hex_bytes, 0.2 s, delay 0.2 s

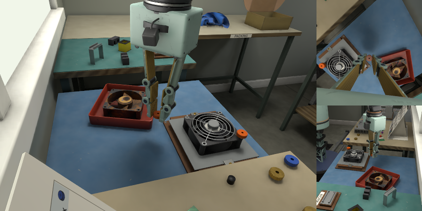R 18 308 430, -1 100 1, -87 -1 50, 23. Camera 413, 3 57 82, 100 -6 0

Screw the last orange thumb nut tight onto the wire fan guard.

7717007AF7FC80D46CEC4
